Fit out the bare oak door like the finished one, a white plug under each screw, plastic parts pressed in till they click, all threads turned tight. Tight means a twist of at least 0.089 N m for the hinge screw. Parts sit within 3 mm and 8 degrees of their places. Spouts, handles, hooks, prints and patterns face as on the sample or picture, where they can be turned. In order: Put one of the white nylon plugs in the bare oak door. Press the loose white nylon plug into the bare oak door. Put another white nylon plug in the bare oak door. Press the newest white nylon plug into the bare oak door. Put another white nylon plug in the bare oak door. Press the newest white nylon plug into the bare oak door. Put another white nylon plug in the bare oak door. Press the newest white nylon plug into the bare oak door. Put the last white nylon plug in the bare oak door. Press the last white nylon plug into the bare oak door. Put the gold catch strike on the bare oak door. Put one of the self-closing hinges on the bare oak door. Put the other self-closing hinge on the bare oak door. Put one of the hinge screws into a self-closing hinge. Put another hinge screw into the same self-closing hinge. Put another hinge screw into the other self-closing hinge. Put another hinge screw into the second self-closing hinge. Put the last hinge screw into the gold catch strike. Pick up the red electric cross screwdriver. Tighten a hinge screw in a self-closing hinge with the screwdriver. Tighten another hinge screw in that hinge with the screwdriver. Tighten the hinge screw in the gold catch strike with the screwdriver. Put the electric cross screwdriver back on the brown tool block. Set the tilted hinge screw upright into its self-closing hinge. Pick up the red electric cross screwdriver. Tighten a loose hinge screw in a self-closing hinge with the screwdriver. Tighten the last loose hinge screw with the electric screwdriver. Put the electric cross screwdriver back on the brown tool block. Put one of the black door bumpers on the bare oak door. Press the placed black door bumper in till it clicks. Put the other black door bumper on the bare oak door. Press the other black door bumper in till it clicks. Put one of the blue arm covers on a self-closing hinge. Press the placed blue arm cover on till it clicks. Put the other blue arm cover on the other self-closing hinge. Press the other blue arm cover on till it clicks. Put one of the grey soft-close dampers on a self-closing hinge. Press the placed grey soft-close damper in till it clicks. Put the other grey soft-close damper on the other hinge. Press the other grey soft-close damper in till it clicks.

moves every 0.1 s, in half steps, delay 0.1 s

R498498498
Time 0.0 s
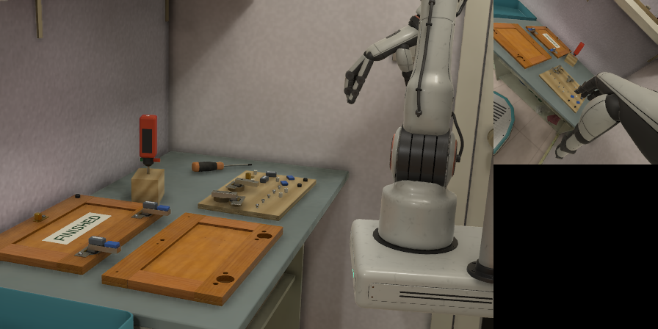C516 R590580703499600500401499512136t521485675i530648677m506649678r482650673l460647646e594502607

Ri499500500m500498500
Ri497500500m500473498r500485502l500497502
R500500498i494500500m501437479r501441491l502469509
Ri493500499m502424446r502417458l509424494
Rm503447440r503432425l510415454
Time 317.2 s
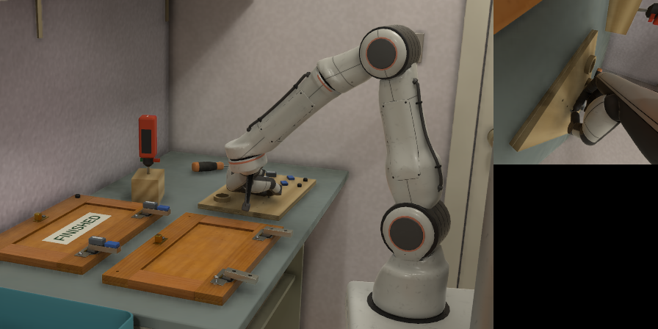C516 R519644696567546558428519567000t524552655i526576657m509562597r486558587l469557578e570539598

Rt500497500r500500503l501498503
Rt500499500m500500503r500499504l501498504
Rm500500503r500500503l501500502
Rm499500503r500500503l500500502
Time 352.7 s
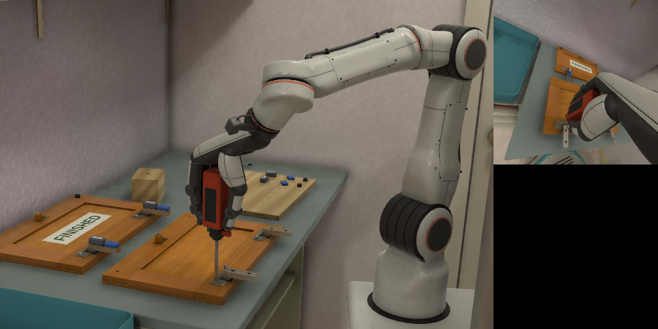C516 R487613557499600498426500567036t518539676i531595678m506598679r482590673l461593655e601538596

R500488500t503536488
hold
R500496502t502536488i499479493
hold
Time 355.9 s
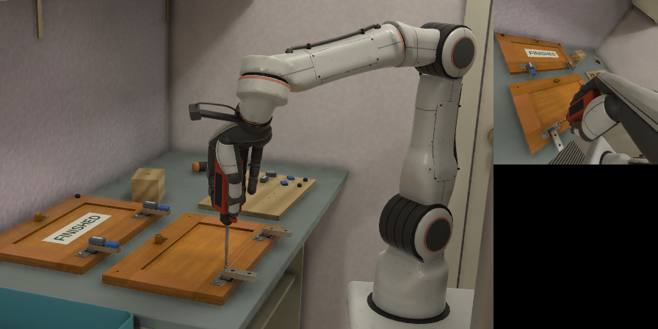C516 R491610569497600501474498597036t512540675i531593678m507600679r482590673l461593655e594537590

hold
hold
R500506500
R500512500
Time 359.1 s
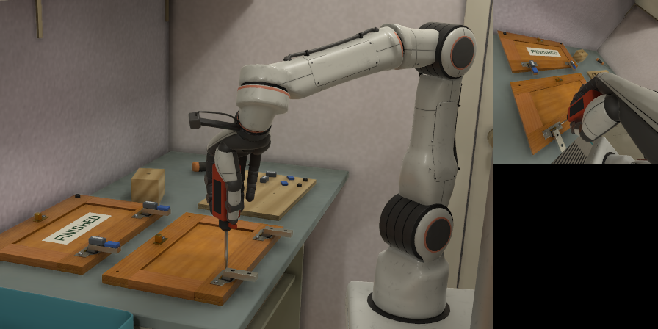C516 R490613569497600501473498596035t510541674i531593678m508601679r482590673l461593655e593537590

hold
R506514501500498498500
R506512501500486498500
R506508501500476500500
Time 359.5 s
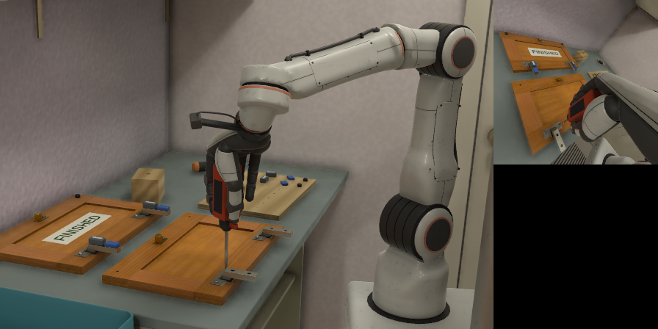C516 R490613569497600501470498596035t509541674i531593678m507602679r482590673l461593655e594537590

R506502499500472500500
R504496500500478500500t511534489m500484496
R502488500500490500500
R500486502t505534488i499479493m500486496
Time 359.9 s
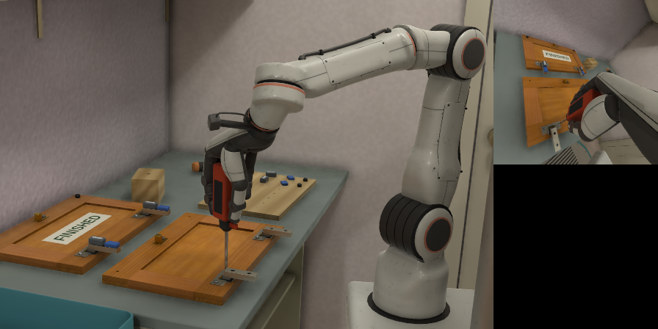C516 R491613568498600501453498588036t516540675i530595678m506600679r482590673l461593655e600538594

hold
Rt503535489
hold
Rt503535489i499479494
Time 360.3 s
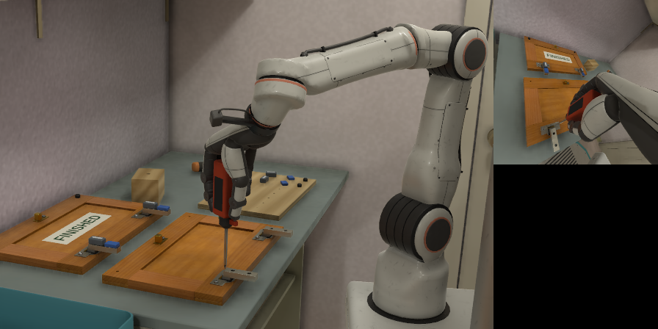C516 R491612568497600501452498588036t515540675i530595678m506599679r482590673l461593655e601538594

hold
R502496502t503535488
R502492502
R500486502t502535488
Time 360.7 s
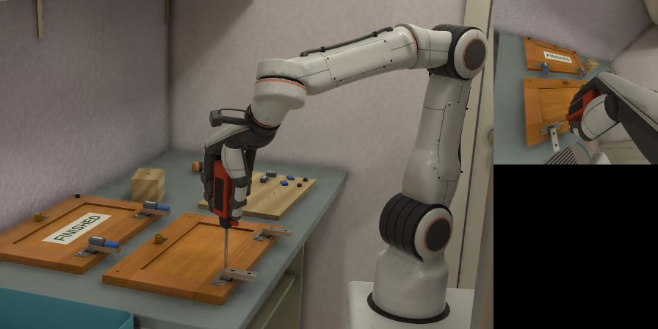C516 R491612568497600501452498588036t514540676i531594678m506599679r482590673l461593655e601538594

R500480502
R499478508
R494482525500496500500
R490488545500492500500
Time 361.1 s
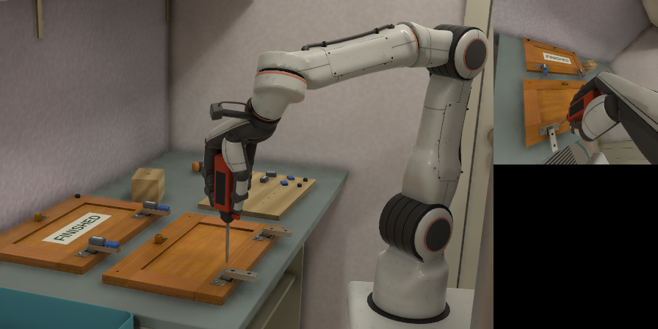C516 R491608569497600501452498588036t510540675i530593678m506600679r482590673l461593655e601538595

R482490572500488500500
R478490590500486500500t504534489i499481494m501484495
R475488603500484500500
R475488605500484502500
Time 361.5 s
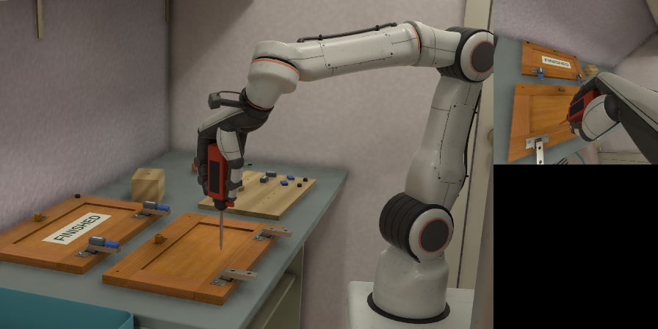C516 R487607583498600500445499583036t510540675i530593678m507601679r482590673l461593655e607539594

R475488605502484504500
R475490605502484502500
R473488603502484502500
R473488605504484504500
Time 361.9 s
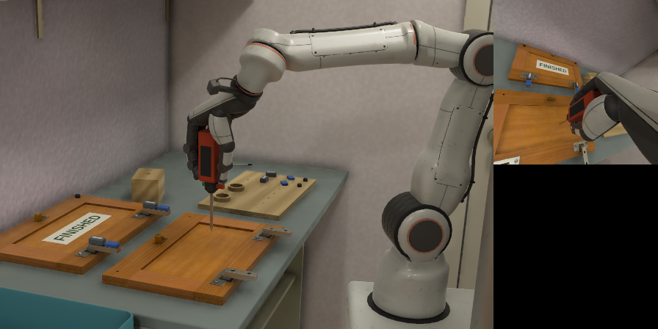C516 R481605604499600498434500575035t508540675i531593678m507601679r482590673l461593655e610539587

R473488607504484504500
R475488605502484502500
R473488603502484502500
R473488605502484504500
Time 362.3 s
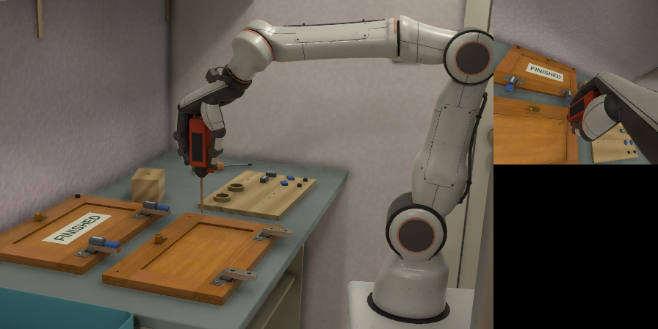C516 R475603626499600498425500566035t508540675i531593678m507601679r482590673l461593655e603538582

R473490607502484504500
R473490605502484502500
R473488605502484502500
R473488603502484504500
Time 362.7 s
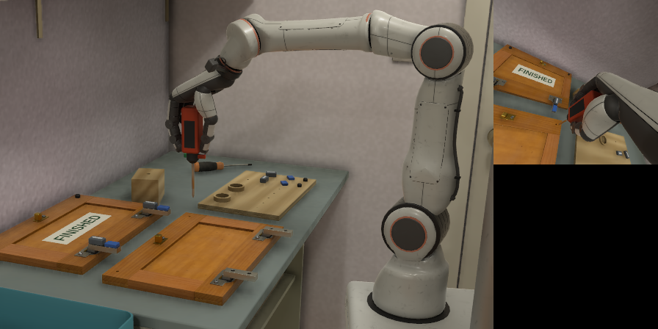C516 R469601649499600498417500556035t508540675i531593678m507601679r482590673l461593655e590537586

R473488603502484504500
R473490603502484502500
R470490601502484502500
R466490595502486502500
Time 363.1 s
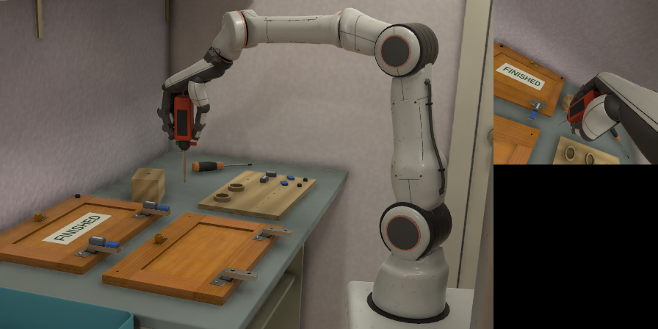C516 R462599671498600498411499545035t508540675i531593678m507601679r482590673l461593655e575538597

R453490580502490502500
R439492565502492502500
R428496546
R424496533
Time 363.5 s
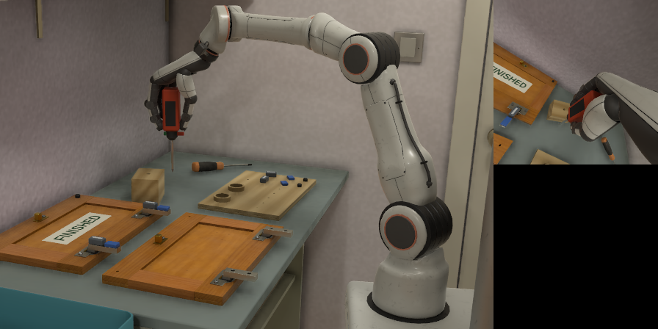C516 R454597687498600498407499537035t508540675i531593678m507601679r482590673l461593655e560545613

R439496517
R462496507
R484494501
hold
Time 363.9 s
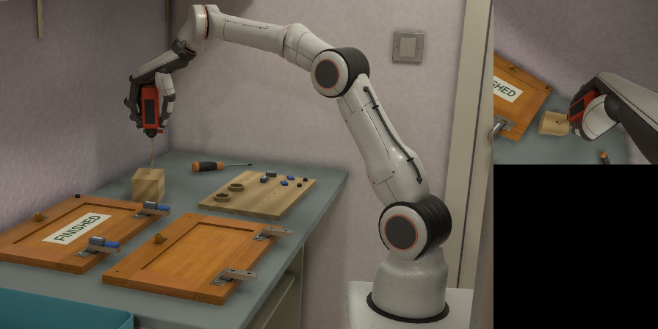C516 R439598694498600498407499536035t508540675i531593678m507601679r482590673l461593655e549553621

R502496498500500502500
hold
hold
hold
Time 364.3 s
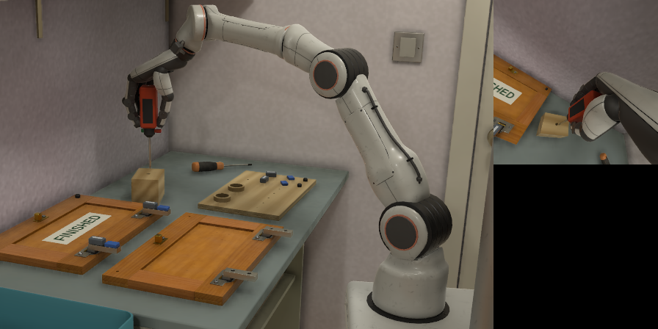C516 R438597694498600498407498536035t508540675i531593678m507601679r482590673l461593655e549554621

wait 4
R502494496
R503494494
hold
hold
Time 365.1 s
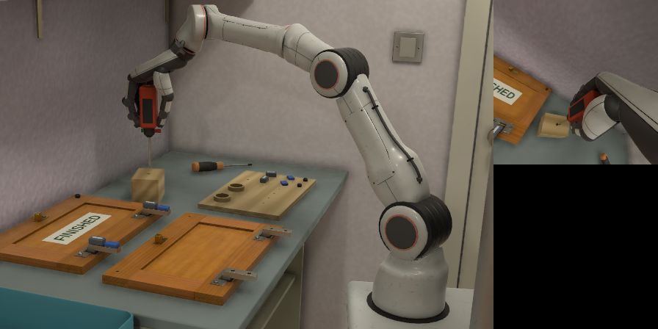C516 R439597694497600498407498536035t508540675i531593678m507601679r482590673l461593655e549553621

hold
R500500496
R499506494
R499508492500500502500
R499506494
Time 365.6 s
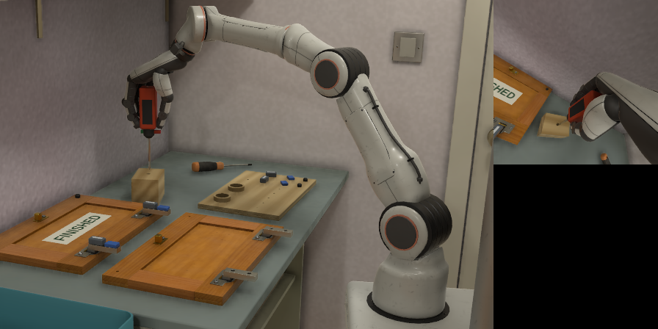C516 R438598694497600498407498536035t508540675i531593678m507601679r482590673l461593655e549553621

R502504496
R502506496
R502506498
R502504500
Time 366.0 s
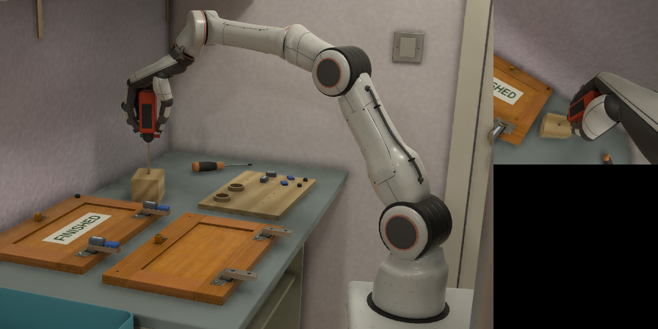C516 R438600693497600498407498536035t508540675i531593678m507601679r482590673l461593655e550552620

R502502500
R502498498
hold
hold
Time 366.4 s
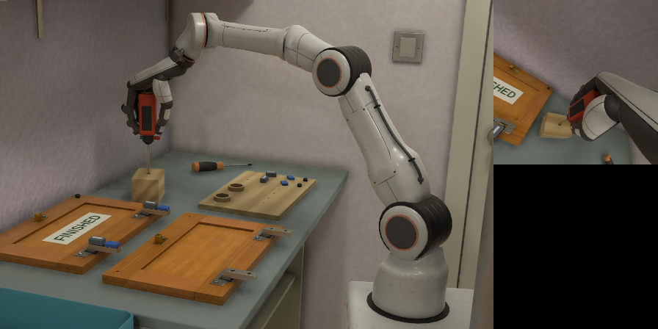C516 R438602693497600498407497536035t508540675i531593678m507601679r482590673l461593655e550552620

R502502498
R502510498
R502524498
R502536498
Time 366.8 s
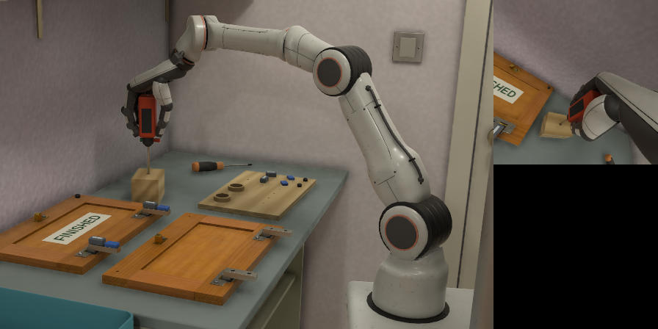C516 R438604693496600498407497536035t508540675i531593678m507601679r482590673l461593655e550552620

R502544498
R502540498
R504528498
R504516498
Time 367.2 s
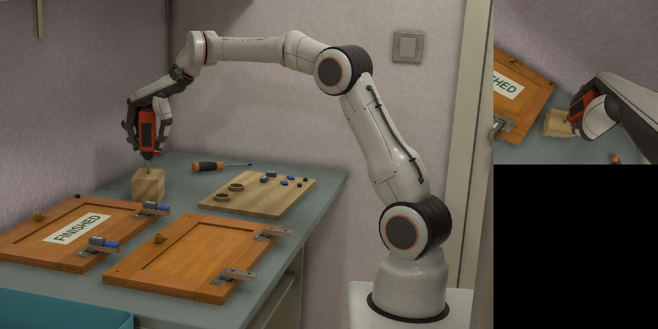C516 R438613693497600498407498536035t508540675i531593678m507601679r482590673l461593655e551552619

R502508498
R502504498
R502502498
hold
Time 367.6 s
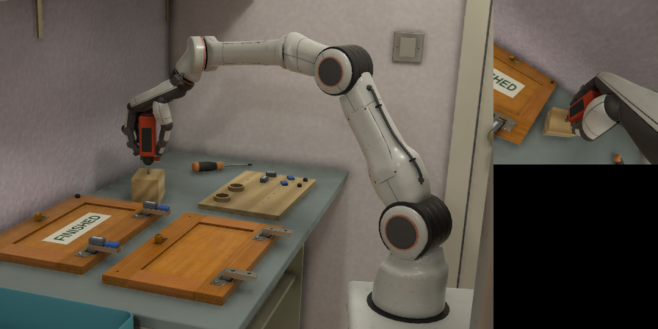C516 R438616693497600498407497536035t508540675i531593678m507601679r482590673l461593655e551551619

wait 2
R502496498t503517496i499491498m500491498
Rt499500500i500499500m500499500
Rt500499500i500501500m500501500r500501500l500501500
Rt500499500i500502500m500502500r500502500l500502500
Rt501499500i500502500m500502500r500503500l500503500
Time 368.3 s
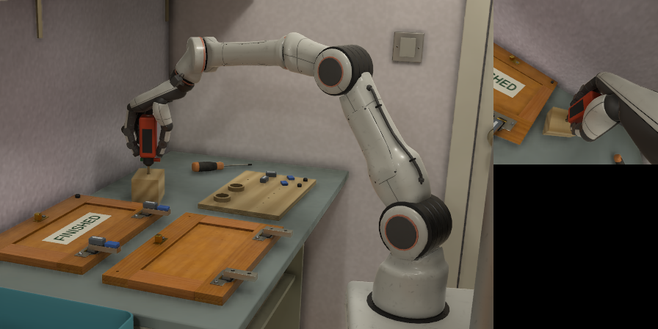C516 R438616693497600498407497536039t507538675i531594678m508602680r482590673l461593655e551551619

Rt501499500i500503500m500503500r500504500l500504500
Rt506491501i500508500m499506499r500512500l500513500
Rt509486501i500513500m499510499r500517500l500517500
Rt510483501i499516500m499514499r500519500l501518500
